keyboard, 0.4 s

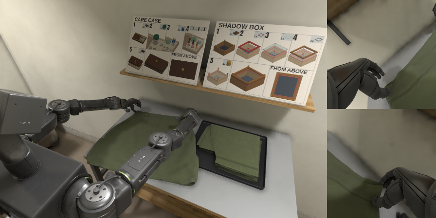R 127 749 895, -2 92 38, 17 -37 91, 33, tips 12 16 105, 17 62 105, 3 62 105, -10 62 102, -23 64 92. L -201 748 1002, 28 92 26, -51 37 -77, 33, tips 12 -17 104, 18 -62 105, 3 -62 105, -11 -62 102, -23 -64 92. Base. Camera 782, -2 60 80, 100 3 0

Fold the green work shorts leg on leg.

R> a1 r26 s2 z11 thumb 0 -4 0 index 0 5 0 middle 0 5 0 ring 0 5 0 little 0 6 0 L> a1 r26 s2 z11 thumb 0 5 0 index 0 -4 0 middle 0 -5 0 ring 0 -5 0 little 0 -6 0
